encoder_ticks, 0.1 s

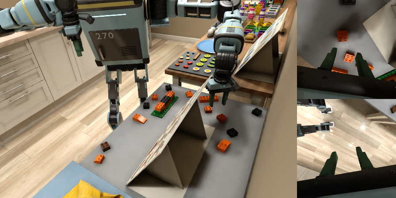R joints 120 36 -75 133 -73 100 -1, 320 -122 321, 0 0 -100, 99 17 0, 48. L joints 116 75 -117 96 89 -65 30, 439 491 81, -1 -1 -100, 15 -99 1, 48. Torso joints 433. Base. Camera 1180 239 652, -81 -7 -58, -3 100 -8
3411,2457,1198,3561,1214,3186,2042,48,3367,2897,716,3135,3062,1305,2384,48,433,0,0,2048

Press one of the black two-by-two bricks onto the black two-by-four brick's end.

3410,2458,1198,3561,1214,3186,2041,48,3326,2792,748,2937,3134,1305,2378,48,433,0,0,2048
